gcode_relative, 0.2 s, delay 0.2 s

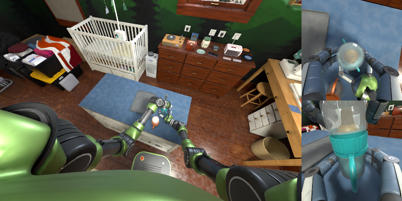R 587 -25 50, 88 44 -18, 45 -89 -1, 57, tips 0 -38 145, 12 36 146, -12 37 146. L 588 -25 132, 47 -2 -88, -5 -100 -1, 56, tips 0 35 144, 12 -38 147, -12 -38 146. Base. Camera 100 13 945, 53 10 -84, 19 -98 0

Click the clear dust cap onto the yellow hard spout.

T1 G91 G1 X0.0 Y0.0 Z0.0 A0.0 B0.0 C0.0 S42.7
T2 G91 G1 X0.0 Y0.0 Z0.0 A0.0 B0.0 C0.0 S41.0
